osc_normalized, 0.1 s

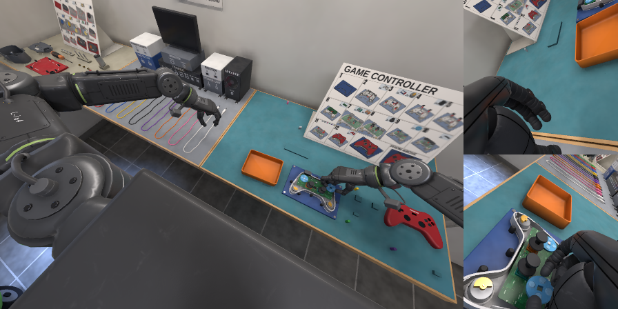R 434 -181 42, -15 2 -99, 9 100 0, 14, tips 14 20 90, 14 57 92, 5 37 59, -8 34 53, -17 33 47. L 430 303 123, 0 0 -100, -64 77 0, 25, tips 12 -20 105, 20 -58 105, 5 -58 105, -8 -34 55, -18 -33 50. Base. Head 29 59. Camera 113 33 566, 45 25 -86, 48 -88 0

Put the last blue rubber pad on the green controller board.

[0.001, 0.000, -0.019, 0.000, 0.000, 0.000, 0.71, 0.000, 0.000, 0.000, 0.000, 0.000, 0.000, 0.000, 0.000, 0.000, 0.000, 0.000, 0.000, 0.000, 0.000, 0.000, 0.000, 0.000, 0.000, 0.000, 0.000, 0.000, 0.37, 0.000, 0.000, 0.000, 0.000, 0.000, 0.000, 0.000, 0.000, 0.000, 0.000, 0.000, 0.000, 0.000, 0.000, 0.000, 0.000, 0.000, 0.000, 0.000, 0.000]
